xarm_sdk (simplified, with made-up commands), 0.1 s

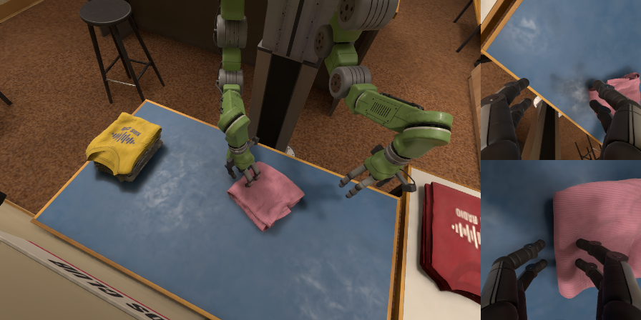R 463 41 845, 8 23 -97, 30 92 24, 47, tips 18 -32 147, 18 32 147, -18 32 147, -18 -31 147. L 404 392 990, 5 -5 -100, 71 -70 7, 100, tips 18 58 147, 18 -58 147, -18 -58 147, -18 58 147. Base. Camera 861 155 1615, -50 -17 -85, -41 91 6
right.set_servo_cartesian([462.7, 41.1, 844.6, 165.8, 0.0, 161.9])
right.set_gripper_position(319)
right.move_thumb(18.3, -31.6, 146.8)
right.move_index(18.4, 31.7, 146.7)
right.move_middle(-18.4, 31.5, 146.7)
right.move_ring(-18.4, -31.4, 147.1)
left.set_servo_cartesian([404.5, 392.3, 989.7, 175.9, 0.2, 45.2])
left.set_gripper_position(672)
left.move_thumb(18.2, 57.7, 146.8)
left.move_index(18.4, -58.0, 147.2)
left.move_middle(-18.4, -57.6, 147.0)
left.move_ring(-18.4, 57.9, 146.7)
base.move(0.0, 0.0, 0.0)

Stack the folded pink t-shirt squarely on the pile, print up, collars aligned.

right.set_servo_cartesian([462.9, 41.4, 843.2, 165.8, 0.0, 161.9])
right.set_gripper_position(318)
right.move_thumb(18.3, -31.7, 146.8)
right.move_index(18.4, 31.5, 146.7)
right.move_middle(-18.4, 31.3, 146.7)
right.move_ring(-18.4, -31.6, 147.1)
left.set_gripper_position(673)
left.move_thumb(18.2, 57.6, 146.8)
left.move_index(18.4, -58.3, 147.1)
left.move_middle(-18.4, -58.2, 146.9)
left.move_ring(-18.4, 58.2, 146.7)
base.move(-0.2, -0.1, 0.0)
